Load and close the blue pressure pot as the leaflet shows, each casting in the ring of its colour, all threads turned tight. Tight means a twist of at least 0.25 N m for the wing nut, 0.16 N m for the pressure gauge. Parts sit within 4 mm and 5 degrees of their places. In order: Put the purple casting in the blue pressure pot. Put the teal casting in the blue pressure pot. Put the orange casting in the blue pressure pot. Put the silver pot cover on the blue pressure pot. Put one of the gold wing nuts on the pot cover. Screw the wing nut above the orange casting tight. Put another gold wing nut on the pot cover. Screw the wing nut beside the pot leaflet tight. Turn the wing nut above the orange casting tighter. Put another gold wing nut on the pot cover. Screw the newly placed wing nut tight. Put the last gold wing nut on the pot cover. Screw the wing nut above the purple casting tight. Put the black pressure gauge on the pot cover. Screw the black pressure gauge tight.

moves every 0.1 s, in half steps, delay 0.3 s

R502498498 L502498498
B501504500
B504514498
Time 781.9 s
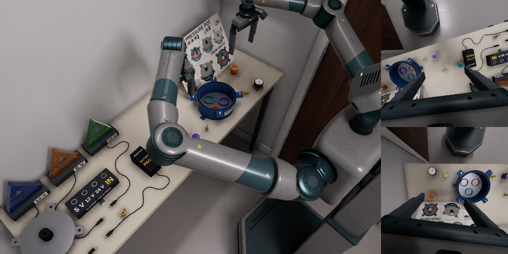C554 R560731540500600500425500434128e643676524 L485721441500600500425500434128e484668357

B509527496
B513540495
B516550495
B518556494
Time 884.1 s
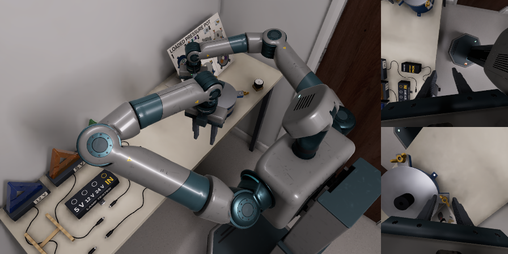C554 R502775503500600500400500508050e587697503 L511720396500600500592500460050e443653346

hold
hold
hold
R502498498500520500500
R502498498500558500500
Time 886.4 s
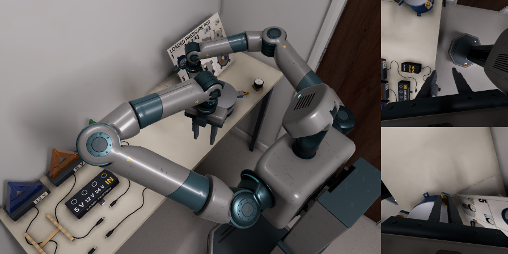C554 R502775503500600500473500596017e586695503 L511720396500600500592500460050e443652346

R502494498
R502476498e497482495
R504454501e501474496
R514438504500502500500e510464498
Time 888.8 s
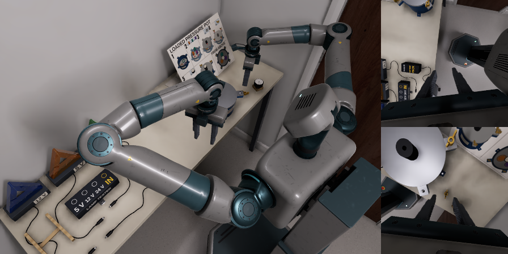C554 R572776525500600500531500595054e654694507 L511720397500600500592500460050e443652346

R503538496
R500520498
hold
hold
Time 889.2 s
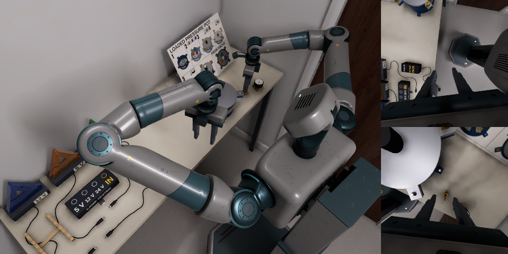C554 R573787525500600500534500594054e654699507 L511720397500600500592500460050e443652346

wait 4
R498496498
hold
hold
R500514500500506500490
R502532502500508500500
R504546503500508500500
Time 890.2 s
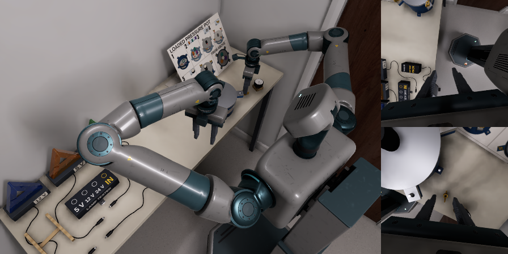C554 R573788525500600500534500594054e653699507 L511720397500600500592500460050e443652346

R502548502
R500540500
R500528498
hold
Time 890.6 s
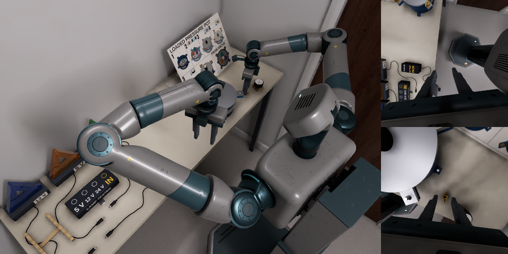C554 R573793526500600500537500593044e653702508 L511720397500600500592500460050e443652346

hold
R500500498
hold
hold
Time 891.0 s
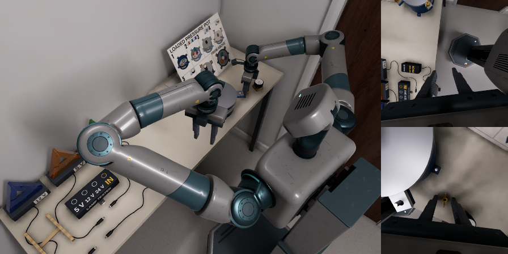C554 R573798526500600500537500593044e652704508 L511720397500600500592500460050e443652346

R500498498500500500460
R500498498500500500460
R500498498500500500460
hold
hold
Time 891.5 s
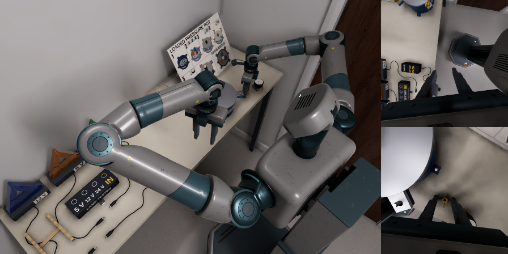C554 R573798526500600500537500593024e652704508 L511720397500600500592500460050e443652346

hold
R500482498
R500458498e502478498
R501424496e505464497
R499396494500496500500e507456495
R498384490500494500500e509452493
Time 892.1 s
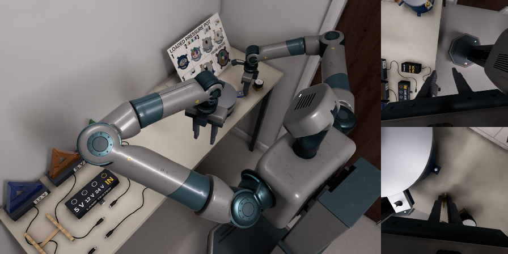C554 R573797526500600500537500593017e652703508 L511720397500600500592500460050e443652346

R494386487500494500500
R491402480500494500500
R486424474
R478442460500494498500
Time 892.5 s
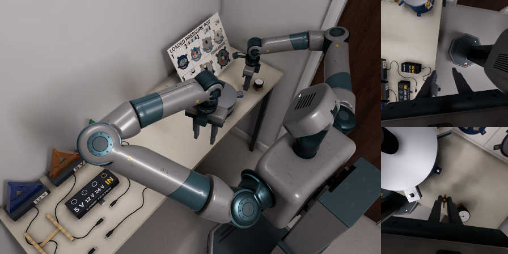C554 R573782525499600500536500593017e655696507 L511720397500600500592500460050e443652346

R468452445
R462456431500494498500
R460456429500494500500
R463462436e465474503
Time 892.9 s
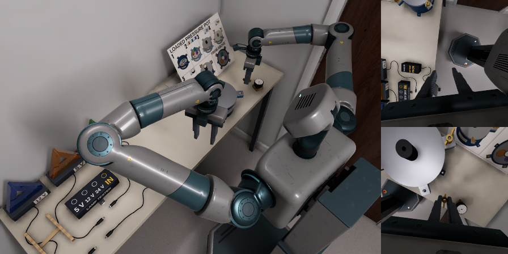C554 R570770521500600500533500594017e653691507 L511720397500600500592500460050e443652346

R470476447e465478503
R477498462498498500500
R484522473
R490538484
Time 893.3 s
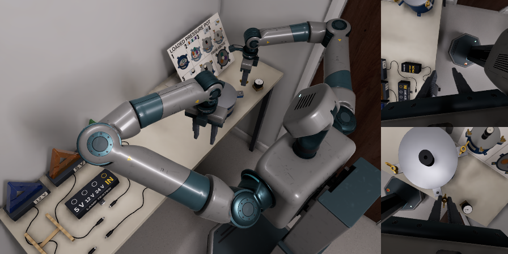C554 R564764511500600501530499595017e648687507 L511720397500600500592500460050e443652346

R497538491
R499528496
hold
hold
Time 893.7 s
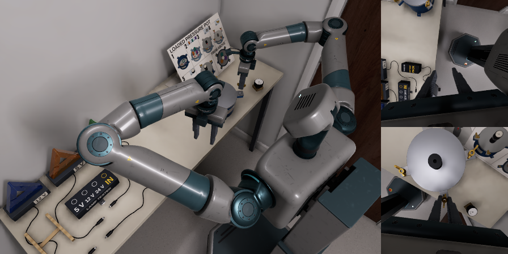C554 R561767507500600500530500595017e646688508 L511720397500600500592500460050e443652346

hold
hold
R502506498
R502512498
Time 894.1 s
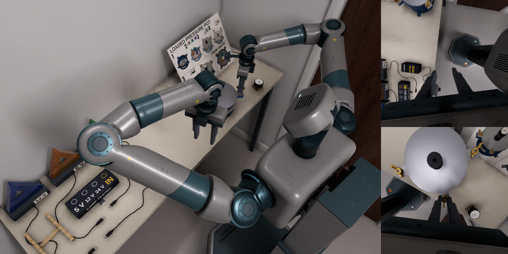C554 R561770507500600500530500595017e646690508 L511720397500600500592500460050e443652346

R503514496
R503514496
R502512498
R500510498
R500506498
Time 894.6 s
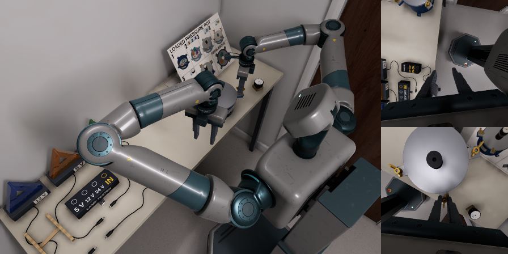C554 R562772507500600500530500595017e646691508 L511720397500600500592500460050e443652346

hold
hold
hold
R500498498500500500533
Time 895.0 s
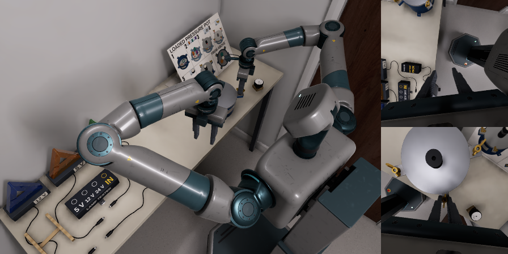C554 R562774507500600500530500595017e646691508 L511720397500600500592500460050e443652346

hold
hold
hold
R503498494
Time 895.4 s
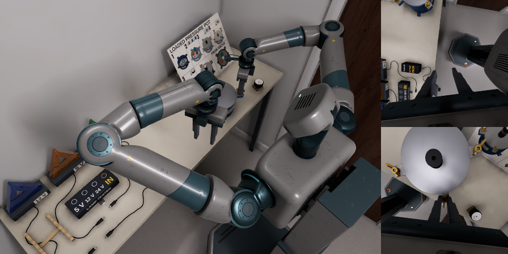C554 R562774507500600500530500595046e646691508 L511720397500600500592500460050e443652346

R517500480
R530502464
R530502448
R517500440
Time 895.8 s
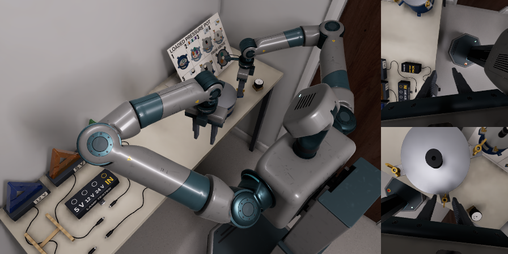C554 R562774507500600500530500595050e646692508 L511720397500600500592500460050e443652346

R497500441e486492502
R476498448
R442498471
R413498499
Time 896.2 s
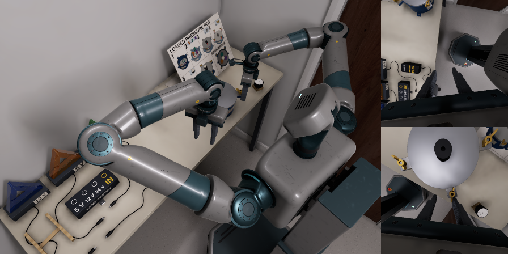C554 R565775499500600500530500595051e649692508 L512720397500600500592500460050e443652346

R421498528
R446498546
R486498552
R519498549
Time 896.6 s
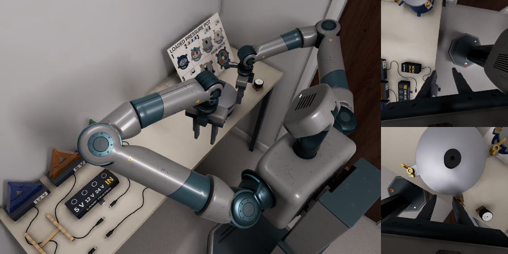C554 R556775497501600500530500595050e638690509 L512720397500600500592500460050e443653346

R559498525e560502493
R589498497
R582498468
R557498448
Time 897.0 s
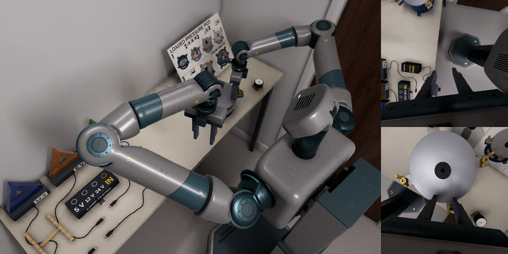C554 R555775504500600499530501595049e639691509 L511720396500600500592500460050e443653346

R515498442
R480498446
R440500471
R411498499e409488512
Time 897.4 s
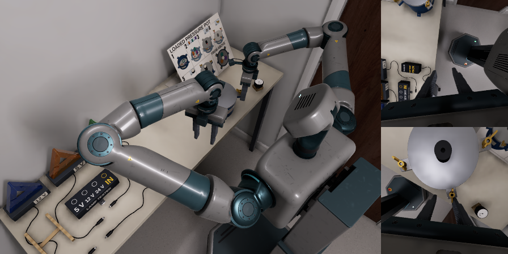C554 R565775499499600500530500595051e649691508 L512720397500600500592500460050e443653346

R421498528
R446498546
R486498552
R521498550
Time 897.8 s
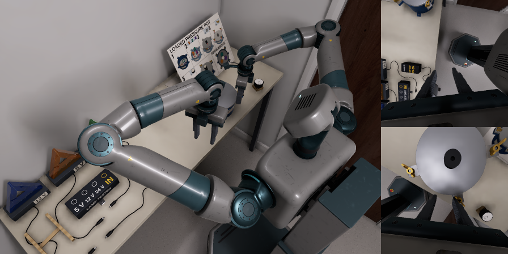C554 R556775497501600500530500595050e638690509 L511720397500600500592500460050e443653346

R561498525502500502500
R589498497
R580498468
R555498448
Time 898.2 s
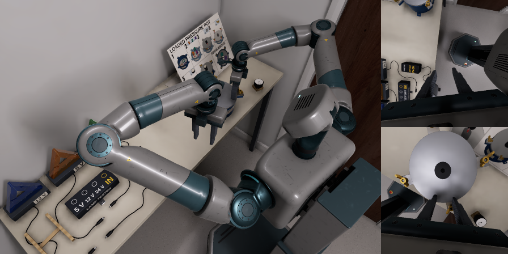C554 R556775504500600499530501595049e639691509 L511720396500600500592500460050e443653346

R513498441
R482498449e465490505
R440498471e427488511
R413498499e405488512
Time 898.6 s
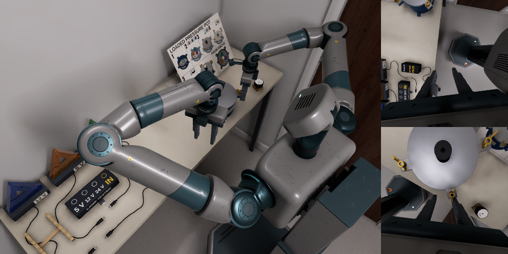C554 R565775499499600501530500595051e649692508 L512720397500600500592500460050e443653346

R421496526
R446496546
R486498552
R519498549
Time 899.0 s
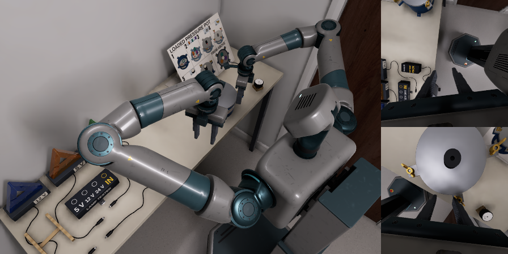C554 R556775497501600500530500595050e638690509 L511720397500600500592500460050e443653346

R559498525
R587498497
R582498468
R557498448
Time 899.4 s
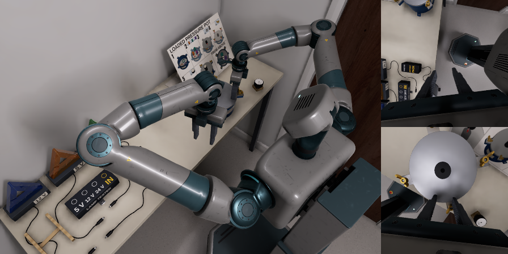C554 R555775504500600499530501595049e639691509 L511720396500600500592500460050e443653346

R515498442e498494500
R480498448e467486505
R439498473
R413498499
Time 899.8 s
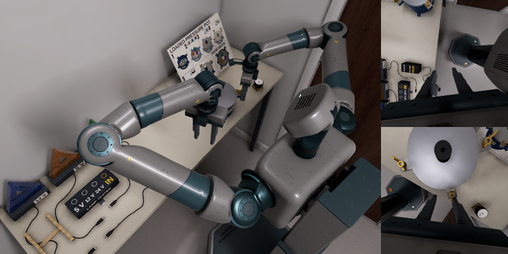C554 R565775499499600500530500595051e649692508 L512720397500600500592500460050e443652346

R421498526
R446498546
R486498552
R517498549
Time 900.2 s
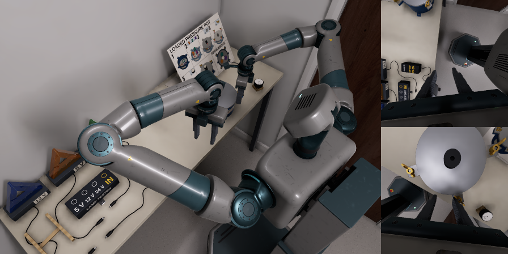C554 R556775497501600500530500595050e638690509 L511720397500600500592500460050e443653346

R544498529
R561498509
R551500508
R534504515
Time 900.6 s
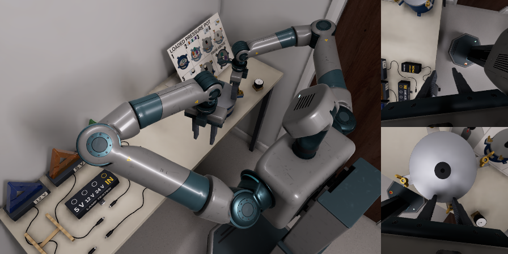C554 R555775504500600499530500595049e639691509 L511720396500600500592500460050e443652346

R516504517
hold
R499500504
hold
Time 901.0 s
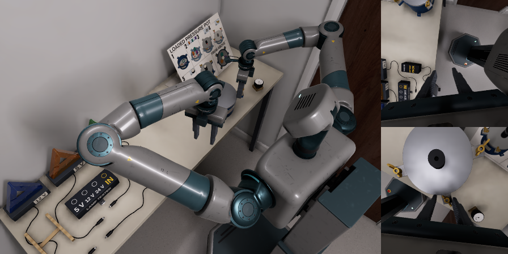C554 R562775506500600500530500595050e646692508 L511720397500600500592500460050e443653346

hold
hold
R500498498500500500460
R500498498500500500460
R500498498500500500460
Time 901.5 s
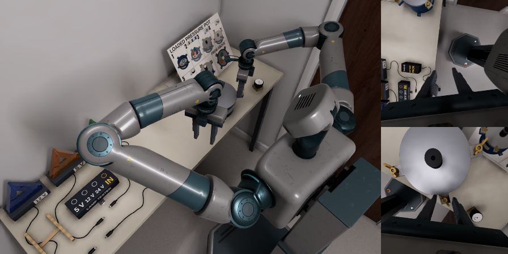C554 R561776507500600500530500595050e645693508 L511720397500600500592500460050e443653346

hold
R500496498500520500500e498492500
R500496498500558500500
R500496498500592500500
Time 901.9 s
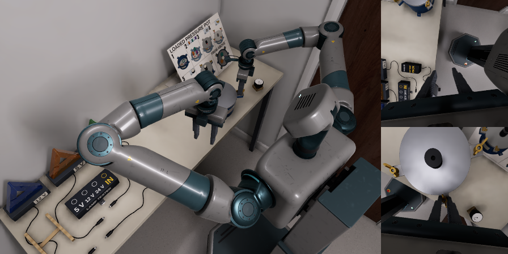C554 R561776507500600500530500595016e645693508 L511720397500600500592500460050e443653346

R500496498500614500500
R500496498500618500500e496490499
R500496498500614500500
R500496498500608500500
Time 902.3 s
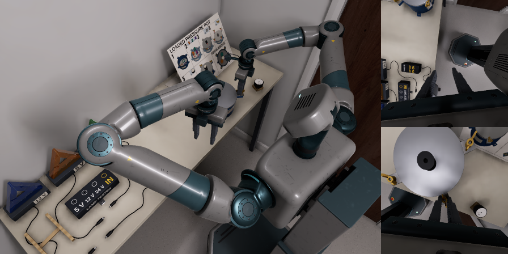C554 R561776507500600500558500582016e645692508 L511720397500600500592500460050e443653346

R500496498500606500500
R500496498500588500500
R501496496500560500500
hold
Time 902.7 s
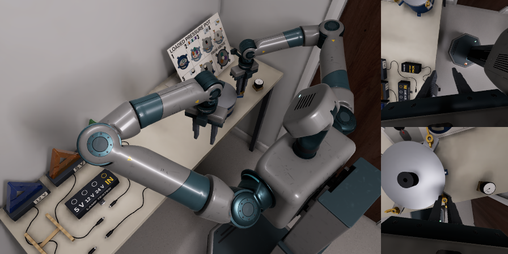C554 R561776507500600500594500535016e645691508 L511720397500600500592500460050e443652346

hold
hold
hold
hold
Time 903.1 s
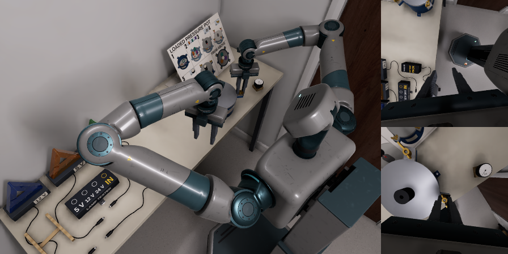C554 R561776507500600500600500506017e645691508 L511720397500600500592500460050e443652346

R500496498500506500537
hold
hold
hold
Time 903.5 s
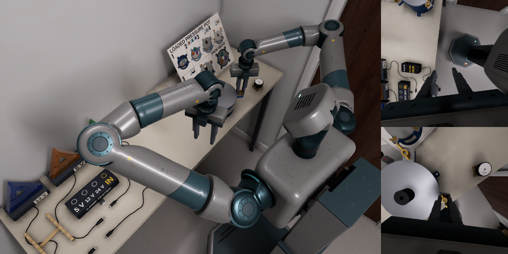C554 R561776507500600500600500505019e645691508 L511720397500600500592500460050e443652346

R500486498
R500464498
R504446501
R513438508500498500500
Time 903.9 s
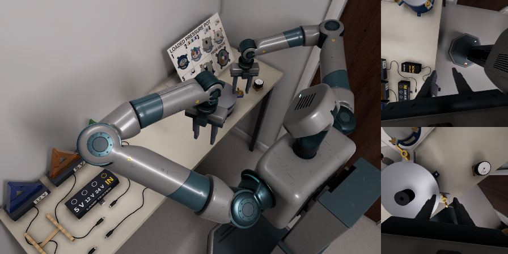C554 R561775507500600500600500503054e645690508 L511720397500600500592500460050e443652346

R529450525500492500500e524482491
R551472548500486500500e544494489
R572494572500478500500
R588512586500474500500
